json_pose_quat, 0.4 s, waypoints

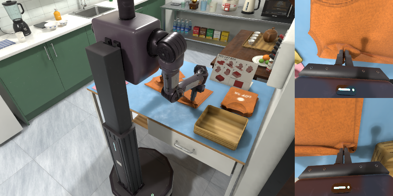R 421 -161 846, -30 0 -95, 0 -100 0, 3. L 480 140 873, -23 0 -97, -1 -100 0, 7. Base. Camera -542 -674 1739, 55 54 -63, 67 -74 -6
{"right": {"position": [0.421, -0.161, 0.846], "rotation": [0.001, 0.989, 0.000, -0.151], "gripper": 0.003}, "left": {"position": [0.480, 0.140, 0.873], "rotation": [0.000, 0.993, -0.005, -0.115], "gripper": 0.007}, "base": [0.000, 0.000, 0.000]}

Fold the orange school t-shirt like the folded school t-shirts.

{"right": {"position": [0.431, -0.163, 0.829], "rotation": [0.000, 0.977, 0.000, -0.212], "gripper": 0.001}, "left": {"position": [0.500, 0.141, 0.836], "rotation": [-0.003, 0.986, -0.005, -0.169], "gripper": 0.008}}
